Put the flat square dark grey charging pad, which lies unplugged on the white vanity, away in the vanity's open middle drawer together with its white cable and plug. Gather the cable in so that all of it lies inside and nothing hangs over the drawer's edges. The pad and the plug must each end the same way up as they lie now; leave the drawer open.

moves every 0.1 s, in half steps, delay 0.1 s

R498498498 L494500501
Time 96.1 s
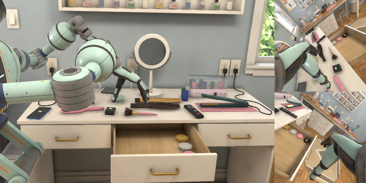C518 R492591502500600499600500509096t515488623i521606624m504606625r487607622e457554418 L449578602500600501400500491096t515512623i521394624m504394625r487393622e361580618

Lt500501499i500498499
Lt500508497i500491496m500495498r500498499
Lt499515492i500485491m500486492r500491495
Lt501520487i500479486m500484489r500485490
Lt500517486i500482485m500485488r500483488
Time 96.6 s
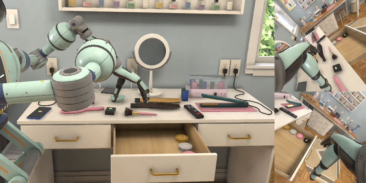C518 R492591502499600499600501509096t515488623i521606624m504606625r487607622e457554417 L449578602500600501400500491096t515522619i521386621m504385621r487388619e361580618

Li500489489m500491492
Lm500492493r500492494
Lr500494495
Li500501500m500499499r500498498
R490498492 L497502505500498498500t500497504i500504504m500505505r500505504
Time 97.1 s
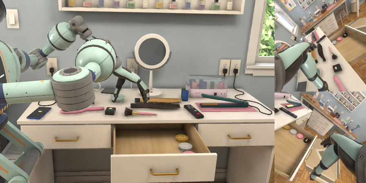C518 R492591502499600499600501509096t515488623i521606624m504606625r487607622e457554417 L449578602500600501400500491096t515536606i521371607m504371608r487371606e361580618

R483498479 L497508513502492498500t500493507i500506506m500509508r500505504
R471498461500502500500 L496518528503486495500t500490508i500504504m500504504r500505504
R459498441500504500500 L495528544503480493500t500496503i500506504m500505504r500505504
R447498425500504500500 L496538558504474491500t500498501i500505503
R439498415500504500500 L496544566506468489500i500504503
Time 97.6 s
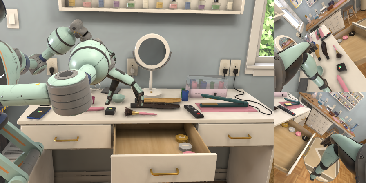C518 R484591490500600500600500507096t515488623i521606624m504606625r487607622e456554405 L450584612504600503403505476096t515528614i521379614m504379616r487379613e359590616

R436498409500504500500 L496546570506466489500t500499501
R435498407500506500500 L495546573506464489500t500498501i500499500
R439498415e471498422 L495548573506464489500t500498501i500503501m500502500
R445498424500504502500e466484427 L497548574505464487500t500500499i500501500m500501500
R457498442 L500546576507464486500t500500501m500499500
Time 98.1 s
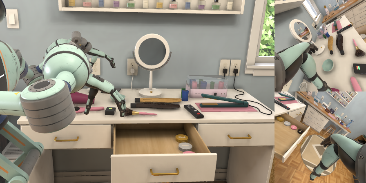C518 R469592467501600500600499503096t515488623i521606624m504606625r487607622e449553383 L450597631513599510417517447096t515526615i521382616m504381617r487380613e355603610

R471498461 L499544574508466488500m500499500
R483498479 L500540576502466491500t500501500i500499500e506500501
L502540575497466497500
L502534577492464500500
L504532575488464502500
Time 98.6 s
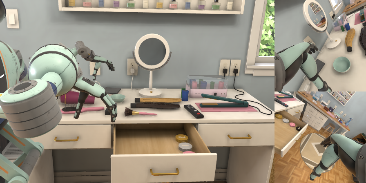C518 R466592461500600500600500502096t515488623i521606624m504606625r487607622e446552378 L450607649515598515436521426096t515525616i521381616m504380617r487380613e354606609

L504528575488466502500
L504528575488466502500
L504526577486466503500
L502526577487466505500
L499524572489470504500
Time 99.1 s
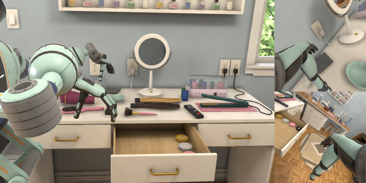C518 R466592461500600500600500502096t515488623i521606624m504606625r487607622e446552378 L452615670508599506462508408096t515525615i521381616m504380617r487380613e363599613

R496498501500502500500 L497520562490472502500
R496498499 L497514546494478501500
L498508529496486501500
L497504513
L495500503500498500500
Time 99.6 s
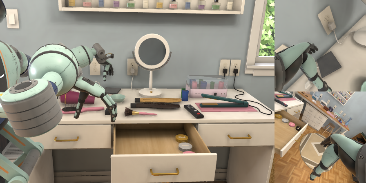C518 R466592461500600500600500502096t515488623i521606624m504606625r487607622e446552378 L452619683505600499481500402096t515525615i521381616m504380617r487380613e375592614

L494500499
hold
hold
hold
hold
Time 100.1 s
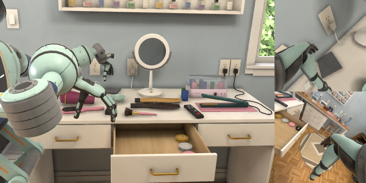C518 R466592461500600500600500502096t515488623i521606624m504606625r487607622e447552378 L452619683505600500482501402096t515525615i521381616m504380617r487380613e375592614

R494496501 L491500496
hold
hold
hold
Le518496498
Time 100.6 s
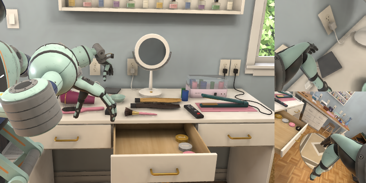C518 R465591461500600500600500502096t515488623i521606624m504606625r487607622e447552378 L452619683505600500482501402096t515525615i521381616m504380617r487380613e375592614

L493500497e509482504
Le502470508
L489498498e498464509
Le504468507
L491500498e509470506
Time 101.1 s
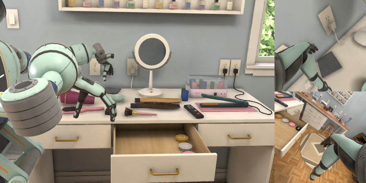C518 R465591461500600500600500502096t515488623i521606624m504606625r487607622e447552378 L452619683505600500482501402096t515525615i521381616m504380617r487380613e371585617

Le511474504
L493498497e515482501
R496498501 L493498497500500498500e520492500
L495498497e520494498
Le522500497
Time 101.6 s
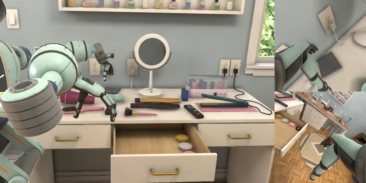C518 R465591461500600500600500502096t515488623i521606624m504606625r487607622e447552378 L452619683505600500482501402096t515525615i521381616m504380617r487380613e369574619

L496498499e524502497
L498500498e530506498
Le526506497
hold
L498498498e528504498
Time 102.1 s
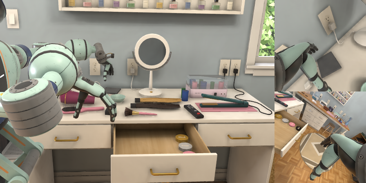C518 R465591461500600500600500502096t515488623i521606624m504606625r487607622e447552378 L452619683505600500482501402096t515525615i521381616m504380617r487380613e369570619

Le526502497
hold
Le526502499
hold
hold
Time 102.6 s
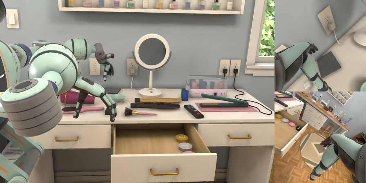C518 R465591461500600500600500502096t515488623i521606624m504606625r487607622e447552378 L452619683505600500482501402096t515525615i521381616m504380617r487380613e369567620

L496498499e526500499
Le526496499
hold
Re500510500 Le528498496
hold
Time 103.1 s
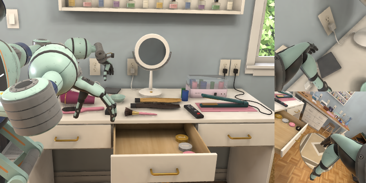C518 R465591461500600500600500502096t515488623i521606624m504606625r487607622e447552378 L452619683505600499482500402096t515525615i521381616m504380617r487380613e369565620

L498494500
Re500508500 Le528496496
hold
hold
hold
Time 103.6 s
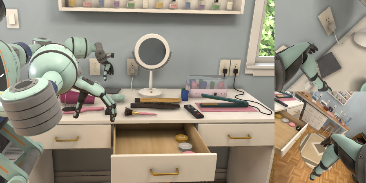C518 R465591461500600500600500502096t515488623i521606624m504606625r487607622e447551378 L452619683505600500482501402096t515525615i521381616m504380617r487380613e369564620

L502504502499502496500
L509510504498504490500
L516518507498504480500
L522522510497504474500
L527528513495506468500
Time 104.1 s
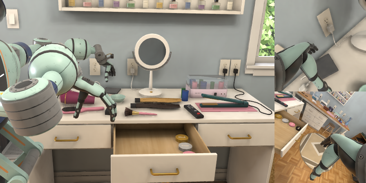C518 R465591461500600500600500502096t515488623i521606624m504606625r487607622e447551378 L456622685517598498479501402096t515525615i521381616m504380617r487380613e369565620

L533532513495508464500
L533534513494508462500
L533534513495508464500
L525536511496506472500
L514540509498502480500
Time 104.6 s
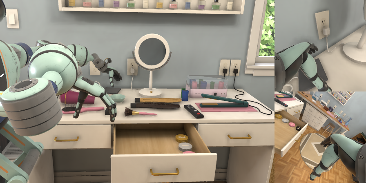C518 R465591461500600500600500502096t515488623i521606624m504606625r487607622e447551378 L466630688544590491473504404096t515525615i521381616m504380617r487380613e372568619

L505542505
L498542502499500496500
L498534498
L497526497
L495518497e537514490
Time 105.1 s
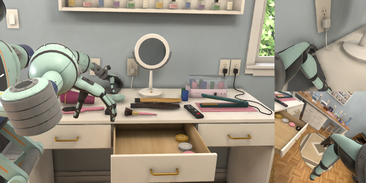C518 R465591461500600500600500502096t515488623i521606624m504606625r487607622e447551378 L468641690549586490473504404096t515525615i521381616m504380617r487380613e378573618

L495514497
L497506497
L496504493
L493502487
L492500481
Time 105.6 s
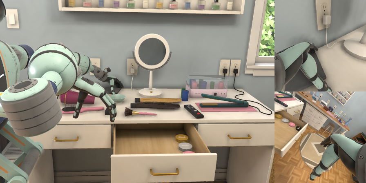C518 R465591461500600500600500502096t515488623i521606624m504606625r487607622e447552378 L468643690549586491473505404096t515525615i521381616m504380617r489378612e380574617

L488498474r498503502
L487498466r498504502
L484498463r498505502
L484500463r498505502
L485500466
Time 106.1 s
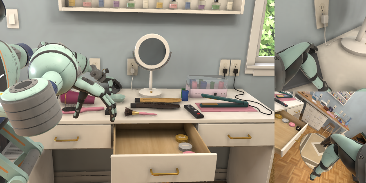C518 R465591461500600500600500502096t515488623i521606624m504606625r487607622e447552378 L465643684549586491473505404096t515526615i521381616m504380617r488379612e373570619

L486502470r498504502
L487500476
L490498480r498504503
L494490489r498504503
L495478497498500500500
